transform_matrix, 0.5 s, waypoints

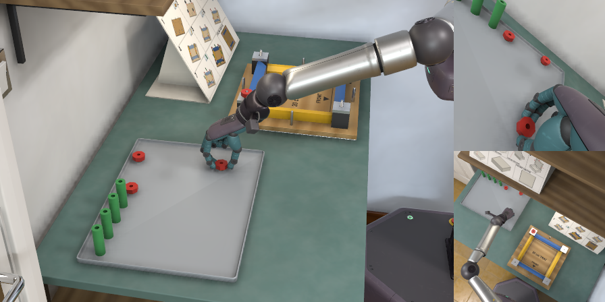R 642 380 821, 0 0 -100, 100 -4 0, 25, tips 15 26 124, 24 67 125, 6 67 125, -10 40 66, -21 39 60. Base. Camera 414 1660 1755, 14 -81 -57, -99 -17 0
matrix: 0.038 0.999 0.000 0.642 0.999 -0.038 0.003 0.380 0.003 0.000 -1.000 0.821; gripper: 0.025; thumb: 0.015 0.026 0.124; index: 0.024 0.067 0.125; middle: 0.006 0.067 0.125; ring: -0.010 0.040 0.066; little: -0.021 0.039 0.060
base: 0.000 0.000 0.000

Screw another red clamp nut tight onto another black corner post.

matrix: 0.053 0.999 -0.002 0.642 0.999 -0.053 -0.003 0.379 -0.003 -0.002 -1.000 0.842; gripper: 0.007; thumb: 0.018 0.054 0.115; index: 0.022 0.050 0.120; middle: 0.006 0.052 0.120; ring: -0.010 0.040 0.061; little: -0.021 0.039 0.054
